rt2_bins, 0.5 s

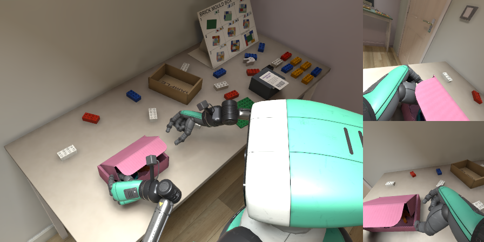R 493 -141 139, 15 67 -73, 96 -28 -6, 31, tips 15 15 124, 15 79 125, 7 43 74, -10 40 66, -22 39 60. L 519 91 90, 83 -22 -51, -25 -97 0, 0, tips 16 -41 124, 16 -55 126, 6 -45 64, -10 -43 57, -22 -42 52. Base. Camera 8 351 945, 46 -51 -73, -70 -71 5

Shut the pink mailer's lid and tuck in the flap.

0 135 153 164 80 164 159 143 128 127 128 128 129 128 128 128 128 128 128 128 128 128 128 128 128 128 128 128 128 255 128 128 128 128 128 128 128 128 128 128 128 128 128 128 128 128 128 128
